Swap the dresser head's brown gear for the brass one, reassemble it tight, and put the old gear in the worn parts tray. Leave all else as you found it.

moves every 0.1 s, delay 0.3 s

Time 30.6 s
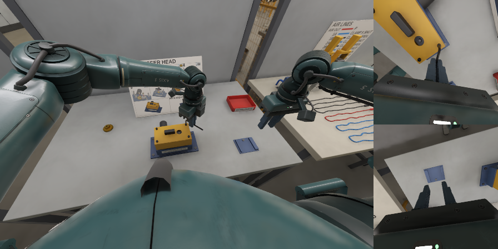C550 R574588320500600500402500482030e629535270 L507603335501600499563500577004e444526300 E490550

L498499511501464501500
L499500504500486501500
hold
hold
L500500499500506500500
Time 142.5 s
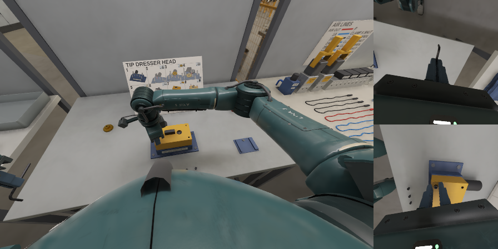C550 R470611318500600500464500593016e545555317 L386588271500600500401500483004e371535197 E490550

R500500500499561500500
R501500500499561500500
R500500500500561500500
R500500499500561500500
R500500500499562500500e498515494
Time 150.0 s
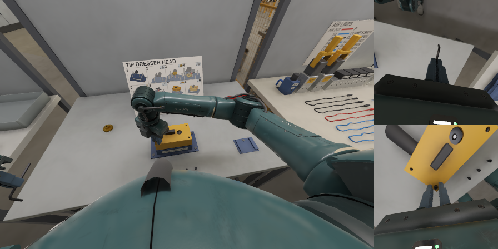C550 R470611318499600499588500453016e545564314 L387588271500600500401500483004e371535197 E490550

R500500500500514500500
hold
R500500500500496500500
R500500500500475500500
R500500500501452500500
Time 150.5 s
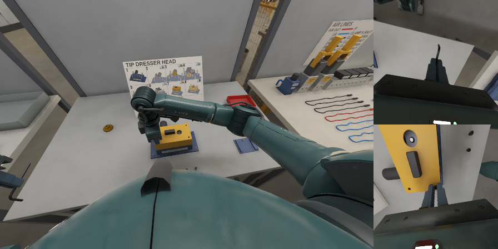C550 R470611318499600500530500405009e544569312 L386588271500600500401500483004e371535197 E490550

R500500500501441500500
R500500500501438500500
R500500500501438500500
R500500499501438500500
R500500499501438500500
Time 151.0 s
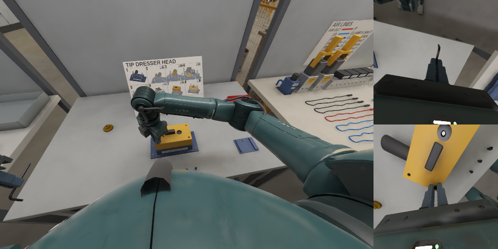C550 R470611318499600499583500445009e545565314 L387588271500600500401500483004e371535197 E490550

R500500499501438500500
R500500499501439500500
R500500499501438499500
R501500499501438499500
R501500499500438499500
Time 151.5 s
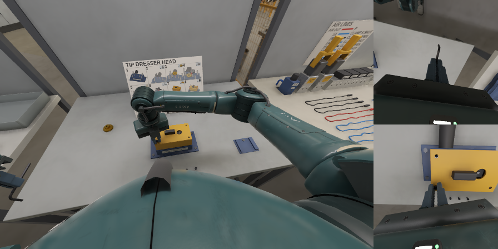C550 R470611318499600500591501542009e545558316 L387588271500600500401500483004e371535197 E490550

R501500499500438499500
R501500500501438500500
R501500500501438500500
R501500500501438499500
R500500500501439499500
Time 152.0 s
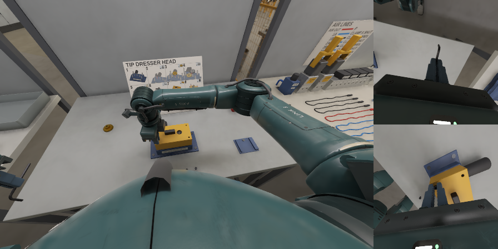C550 R470611318500600500491500600009e545553318 L387588271500600500401500483004e371535197 E490550

R500500500501439499500e499498500
R500500500500438500500
R500500500500437500500
R500500500501438500500
R500500500501438500500
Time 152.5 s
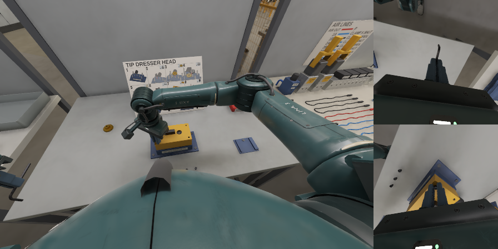C550 R470611318500600501406499535009e545550319 L387588271500600500401500483004e371535197 E490550

R500500500501438500500
R500500500501438500500
R499500500501438500500
R499500500501442500500
R499500500501463500500
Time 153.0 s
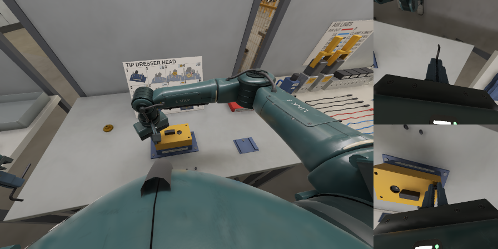C550 R470611318499600500421499439009e545547319 L387588271500600500401500483004e371535197 E490550

hold
R499500500500498500500
hold
hold
R499500499500502500510
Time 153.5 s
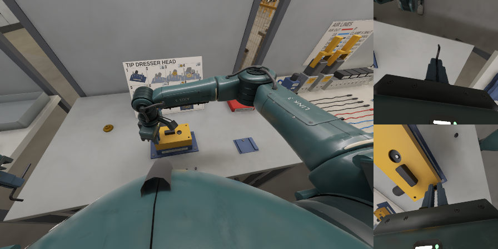C550 R470611318499600500486500401009e545545319 L386588271500600500401500483004e371535197 E490550

R499500499500508500507
R499500500500528500500
R500500501500549500500
R501500500500560500500
R501500500500561500500
R500500500499561500500
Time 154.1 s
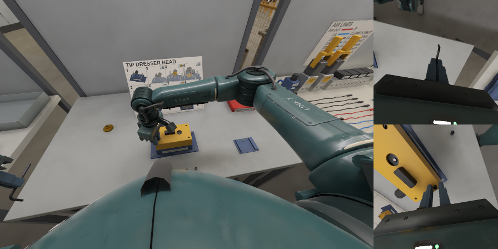C550 R470611318499600500470500405016e545545319 L387588271500600500401500483004e371535197 E490550

R500500501499562501500
R500500500500562501500
R501500500500561500500
R500500500499562500500
R500500500499562500500
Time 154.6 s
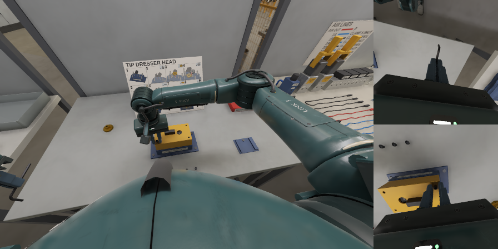C550 R470611318499600500401499484016e545547319 L387588271500600500401500483004e371535197 E490550

R500500500499561500500e500511498
R500500500500561500500
R500500500500562500500
R500500499500562500500
R500500500500561501500
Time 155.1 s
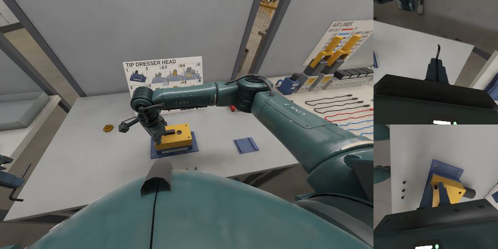C550 R470611318500600500442500582016e545551318 L387588271500600500401500483004e371535197 E490550

R500500500499561501500
R500500501499562500500
R500500501499562500500
R500500499500561500500
R500500500500561500500
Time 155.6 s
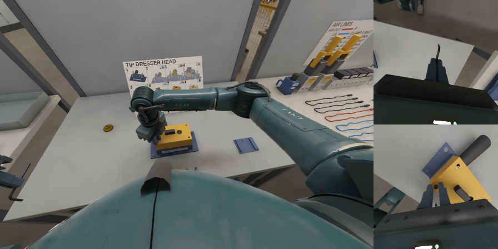C550 R470610318499600500548500588016e546555317 L387588271500600500401500483004e371535197 E490550

R500500500499562500500
R500500500499562500500
R500500500499561500500e498515494
R500500500500561500500
R500501500500562500500
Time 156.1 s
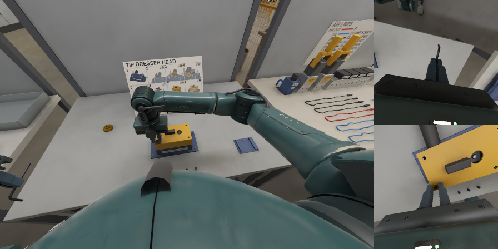C550 R470610318499600500600501495016e545560316 L387588271500600500401500483004e371535197 E490550

R500501500499558500485
R500500500499537500500
R500500500500514500500
hold
R500500500500495500500
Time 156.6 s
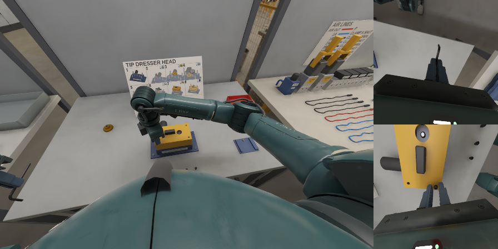C550 R470610318499600500550501413016e544568312 L387588271500600500401500483004e371535197 E490550

R500500500500474500500
R500500500501452500500
R500499500501441500500
R500499500501439500500
R500499499501438500500
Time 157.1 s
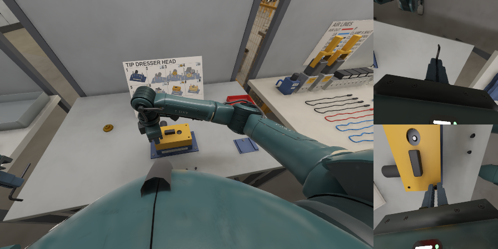C550 R470611318499600500535500406009e544567313 L387588271500600500401500483004e371535197 E490550

R500499499501438500500
R500499499501438500500
R500499499501438500500
R500499499501438499500
R500499499500438499500
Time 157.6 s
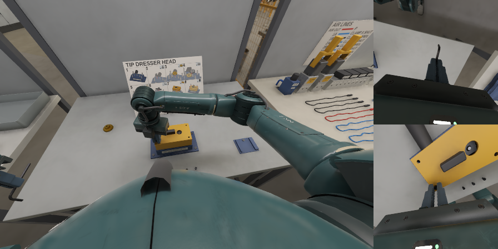C550 R470611318499600500599501486009e545560316 L387588271500600500401500483004e371535197 E490550

R501499499500438499500
R501499499500439500500
R501499499501439500500
R501499500501438500500
R501499500501438500500
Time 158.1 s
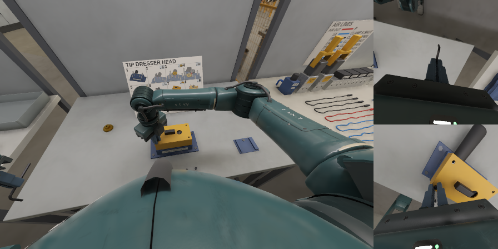C550 R470610318500600500546500589009e545554317 L387588271500600500401500483004e371535197 E490550

R501499500501438499500
R500499500501438499500
R500499500501438499500
R500499500501438500500
R500499500501438500500e502496501
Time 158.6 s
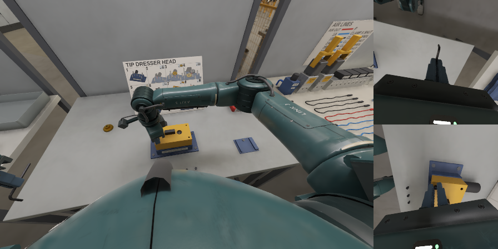C550 R470610318499600500440499580009e545550318 L387588271500600500401500483004e371535197 E490550

R500499500500438500500
R500498500500438500500
R500498500501438500500
R500497500501438500500
R500497500501438500500
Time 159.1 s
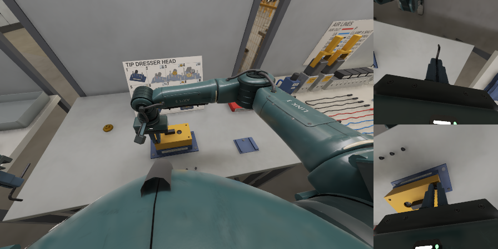C550 R470610318499600500402499480009e545547319 L387588271500600500401500483004e371535197 E490550

R499496500501442500500
R500498499501463500500
R500500500
R500501501500498500500
R500500500
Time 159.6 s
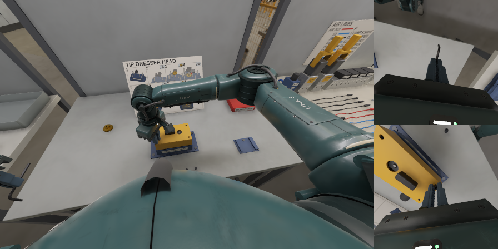C550 R470609318499600500464499407009e545544319 L387588271500600500401500483004e371535197 E490550

R500499499
R500495500
R500491501500503500500
R501489500500518500500
R502490496499535500500
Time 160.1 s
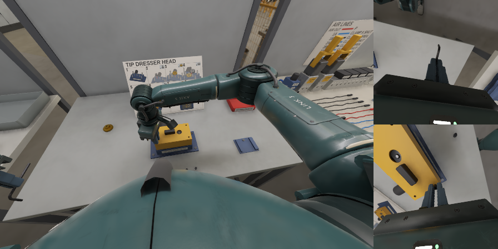C550 R470609318499600500486500401009e545543319 L387588271500600500401500483004e371535197 E490550

R509494480499544500500
R516497463499546500500
R521499453500546500500
R521501453499546500500
R517509461499546500500
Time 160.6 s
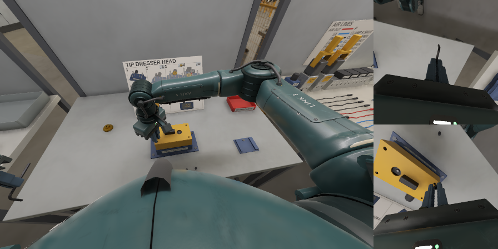C550 R471604315499600500446499416009e547542320 L387588271500600500401500483004e371535197 E490550

R512518472499547500500e503521497
R507529485499547500500
R503538495499546500500
R500543500499546500500
R499542500499546500500
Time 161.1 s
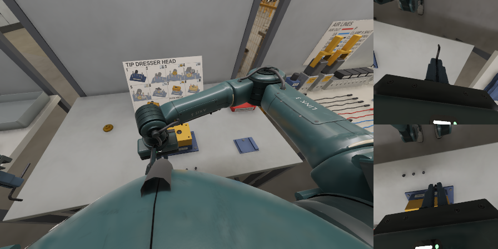C550 R480608294499600501401499483009e551547320 L386588271500600500401500483004e371535197 E490550

R499535500500546501500
R500528500500543500500
R500518501500527500500
R500510501500510500500
hold
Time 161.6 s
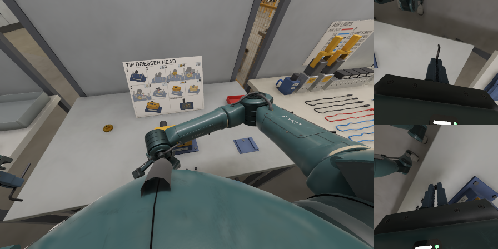C550 R481628292500600500422500562009e552563315 L387588271500600500401500483004e371535197 E490550

hold
R500502500500500500500
R500503500
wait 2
R500502500
R500500500500500500511
hold
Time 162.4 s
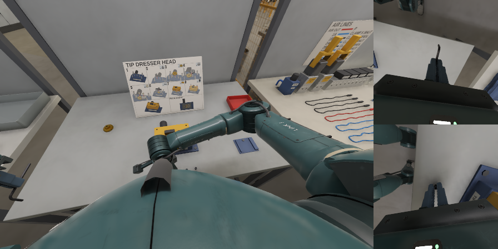C550 R481634292500600500439500579009e552567314 L386588271500600500401500483004e371535197 E490550

hold
hold
R500497500500500500510
R500484500
R500469500500501500500
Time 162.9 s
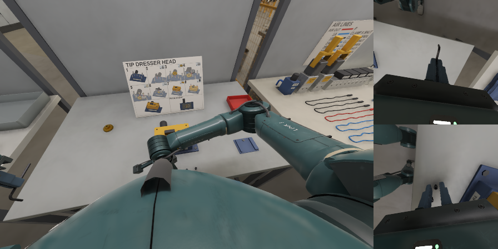C550 R481633292500600500439500579020e552567314 L387588271500600500401500483004e371535197 E490550

R501462500500504500500
R501461499500508500500
R500461499500511500500
R500463501500511500500
R501468510499511500500
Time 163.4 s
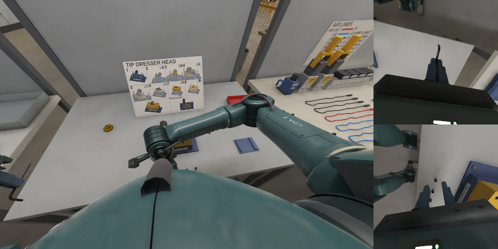C550 R481621292500600500442500582030e553563316 L387588271500600500401500483004e371535197 E490550

R503476520499511500500
R504487534500511500500
R505496545500510500500
R506499551500510500500
R506500552500511500500
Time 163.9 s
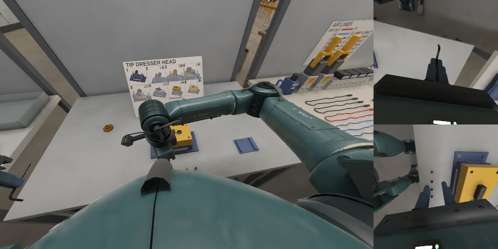C550 R482604298499600500460500592030e554555318 L387588271500600500401500483004e371535197 E490550

R505500550500511500500
R505500545500510500500
R503500529501506500500
hold
hold
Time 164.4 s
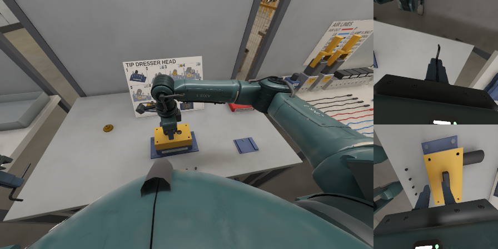C550 R485604324500600499479501598030e560552319 L387588271500600500401500483004e371535197 E490550

R500500499500500500500
hold
R500501500
R500506500
R500512500
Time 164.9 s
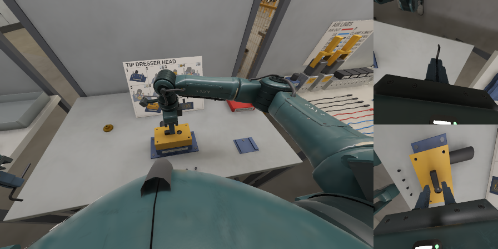C550 R485604329500600500482500598030e560551319 L387588271500600500401500483004e371535197 E490550

R500515500
R500514500
R500509500
hold
hold
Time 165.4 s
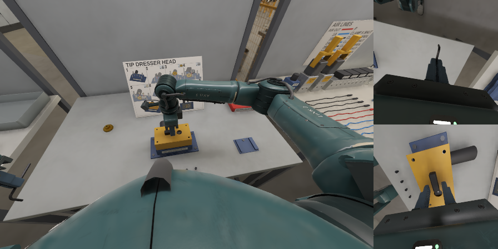C550 R485609329500600500482500598030e560553319 L387588271500600500401500483004e371535197 E490550

R500500500500500500470
hold
hold
hold
hold
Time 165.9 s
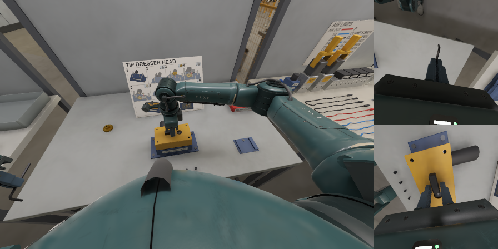C550 R485610329500600500482500598019e560554318 L387588271500600500401500483004e371535197 E490550

hold
R500490500
R500480500
R499474500
R500474499
R500474500
R503476501
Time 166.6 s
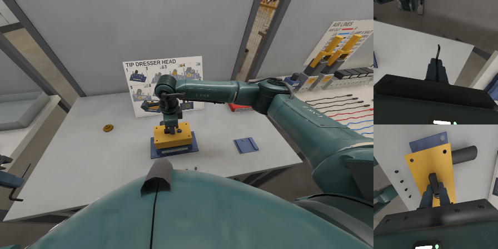C550 R485607329500600500482500598016e560552319 L387588271500600500401500483004e371535197 E490550

R519483507
R538491513
R551496517
R553498517
R552499518
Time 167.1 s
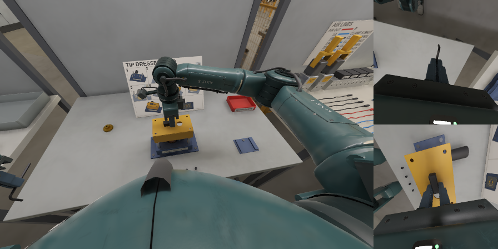C550 R488595330500600500482500598016e563547320 L387588271500600500401500483004e371535197 E490550

R552500518
R553500518
R552500517
R547504516
R540510514
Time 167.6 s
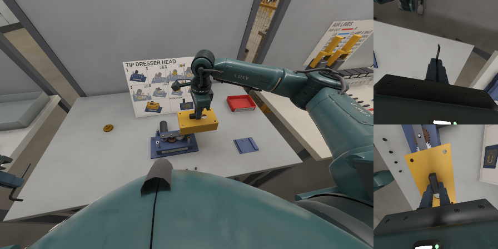C550 R515594339500600500482500598016e586546314 L387588271500600500401500483004e371535197 E490550

R526522509
R512532505
R503540502
R500542500
R500538499
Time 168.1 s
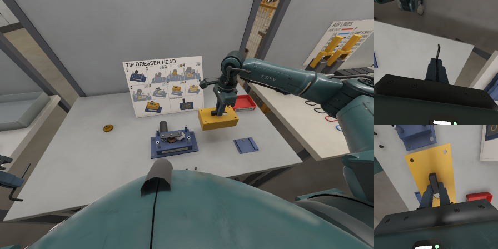C550 R537600347499600500482500598016e601546306 L386588271500600500401500483004e370535197 E490550

R500530499
R499520500
R499513500
R500506500
hold
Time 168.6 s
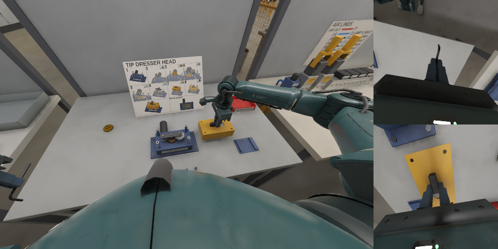C550 R539620347500600500482500598016e600554305 L386588271500600500401500483004e371535197 E490550

hold
R500501500
R500501500500501500514
hold
hold
hold
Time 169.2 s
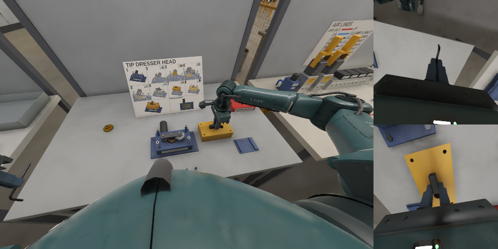C550 R538623347500600500482500598016e599556305 L387588271500600500401500483004e371535197 E490550

R500498500
R501488500
R500476500500500500504
R495466498
R488464495
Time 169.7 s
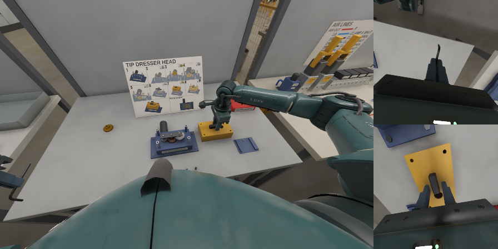C550 R538623347500600500483500599030e599556305 L387588271500600500401500483004e371535197 E490550

R473476491
R459491486
R451499484500499500500
R450500483
R450500483
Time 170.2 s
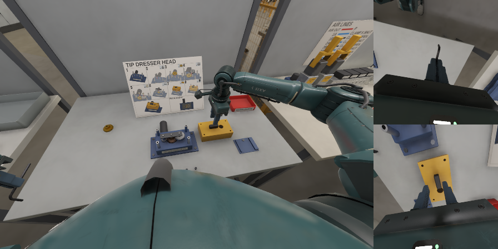C550 R530608345500600500483500599034e597551307 L386588271500600500401500483004e370535197 E490550

R451500483
R450500483
R450500483
R450500483
R454500484
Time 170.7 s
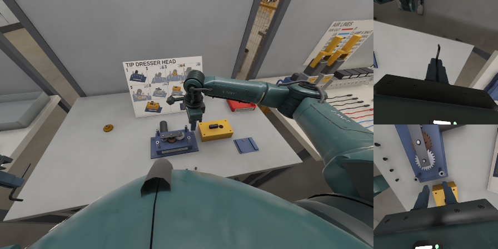C550 R504608336500600500482500598034e579554315 L387588271500600500401500483004e371535197 E490550

R471499490
R490500497
hold
hold
R500507500
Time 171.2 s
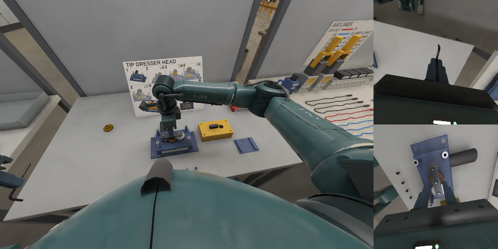C550 R484608329500600500482500598034e559555318 L387588271500600500401500483004e371535197 E490550

R500514500
R500517501
R500514501
R500508500
hold
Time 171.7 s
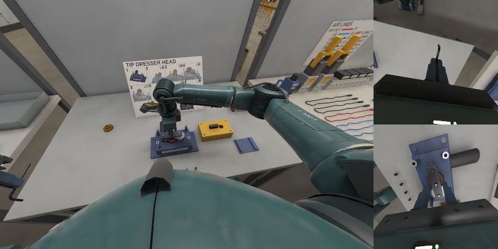C550 R484612329500600500482500598034e558557318 L387588271500600500401500483004e371535197 E490550

hold
R500500500500500500466
hold
hold
hold
hold
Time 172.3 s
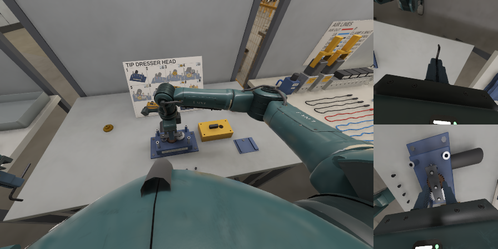C550 R484615329500600500482500598033e558558317 L387588271500600500401500483004e371535197 E490550

hold
R500487500
R504475499
R521477498
R540488496
R552497496
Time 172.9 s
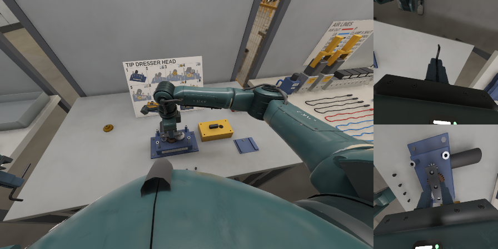C550 R484612329500600500482500598024e558557317 L387588271500600500401500483004e371535197 E490550

R555500495
R555500494
R554500494
R554502495
R551505495
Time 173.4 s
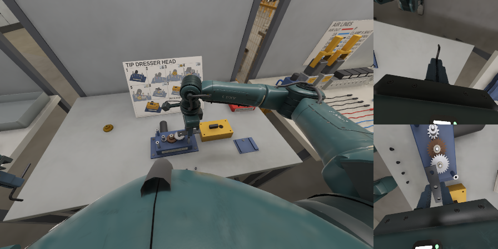C550 R507607327499600500482500598024e578554315 L387588271500600500401500483004e371535197 E490550

R538515496
R523525498
R510536499
R503542500
R500545500
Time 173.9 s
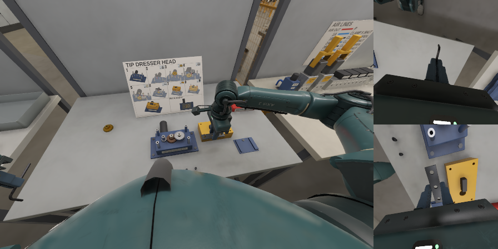C550 R531611324499600500482500598024e602553304 L386588271500600500401500483004e370535197 E490550

R499542500
R500531500
R500519500
R500508500
hold
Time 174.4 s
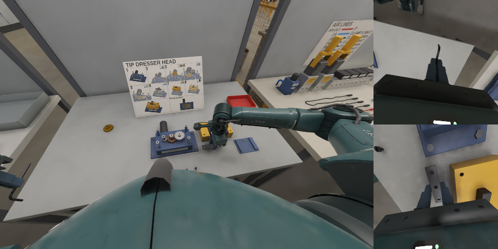C550 R532633324500600499482501598024e602561300 L386588271500600500401500483004e371535197 E490550

R500503500
hold
hold
R500502500
R500501500500500500510
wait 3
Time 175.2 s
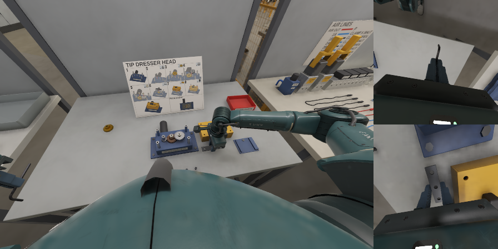C550 R532635324500600500482500598024e601563300 L387588271500600500401500483004e371535197 E490550

R500497500
R500487500
R500475500
R500461500e506481504
R499451500500500500492
